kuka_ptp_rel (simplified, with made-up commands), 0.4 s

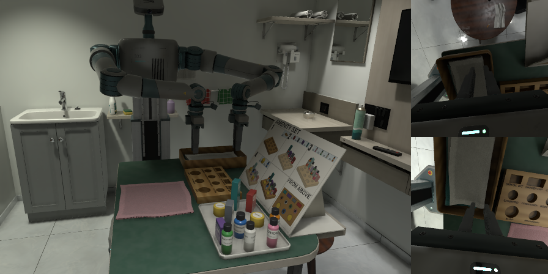R joints 79 -7 -97 86 82 -84 2, 480 183 92, -6 -1 -100, 100 4 -6, 23. L joints 65 67 -80 118 -102 86 -37, 473 383 93, -6 0 -100, 100 4 -6, 23. Torso joints 784. Base. Camera 1737 -34 525, -94 20 -28, 20 98 2

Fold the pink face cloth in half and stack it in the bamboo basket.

R: PTP_REL {A1 0.91, A2 0.13, A3 0.64, A4 1.34, A5 -0.10, A6 -0.71, A7 1.14}
L: PTP_REL {A1 0.66, A2 0.67, A3 0.81, A4 1.15, A5 0.39, A6 0.55, A7 0.39}
